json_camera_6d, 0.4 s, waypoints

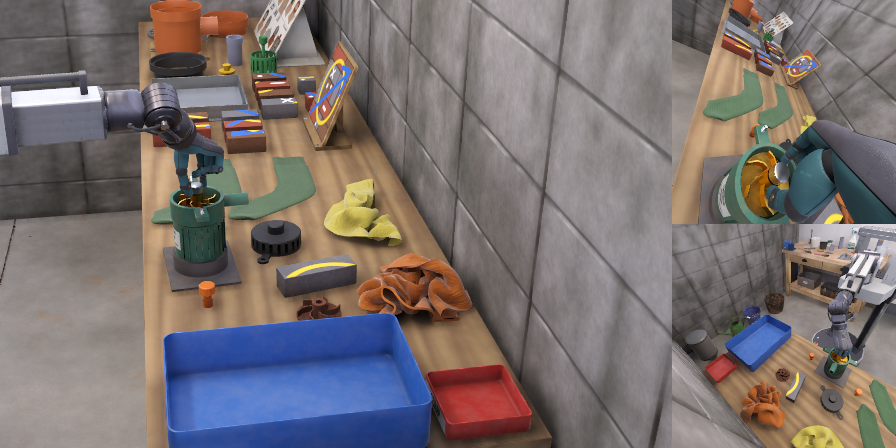R -277 -76 1885, -2 89 45, 48 -39 79, 14, tips 15 24 122, 15 71 123, 6 35 84, -8 31 74, -18 32 67. Base. Camera 990, 1 -89 -46
{"arm": {"position": [-0.277, -0.076, 1.885], "rotation": [-0.879, -0.228, 0.418, 0.476, -0.388, 0.789], "gripper": 0.014, "thumb": [0.015, 0.024, 0.122], "index": [0.015, 0.071, 0.123], "middle": [0.006, 0.035, 0.084], "ring": [-0.008, 0.031, 0.074], "little": [-0.018, 0.032, 0.067]}, "base": [0.000, 0.000, 0.000]}

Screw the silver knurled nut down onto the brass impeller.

{"arm": {"position": [-0.277, -0.075, 1.885], "rotation": [-0.914, 0.175, -0.366, -0.406, -0.425, 0.809], "gripper": 0.015, "thumb": [0.015, 0.024, 0.122], "index": [0.015, 0.071, 0.122], "middle": [0.006, 0.036, 0.086], "ring": [-0.009, 0.031, 0.078], "little": [-0.018, 0.032, 0.070]}, "base": [0.000, 0.000, 0.000]}
